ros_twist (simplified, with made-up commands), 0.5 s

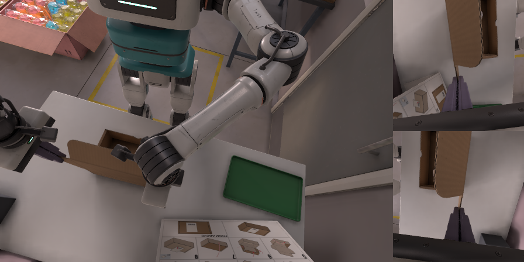R 529 -163 985, 0 0 -100, 99 -14 0, 2. L 564 138 985, 0 0 -100, -100 9 0, 2. Base. Camera 643 170 1548, -41 6 -91, -11 99 12

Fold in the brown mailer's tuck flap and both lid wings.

right_twist: {linear: {x: -0.054, y: 0.028, z: 0.000}, angular: {x: -0.01, y: 0.01, z: -1.30}}
right_gripper: {position: 0.004}
left_twist: {linear: {x: -0.058, y: -0.016, z: 0.000}, angular: {x: -0.01, y: 0.01, z: 1.31}}
left_gripper: {position: 0.004}
cmd_vel: {linear: {x: 0.000, y: 0.000}, angular: {z: 0.000}}
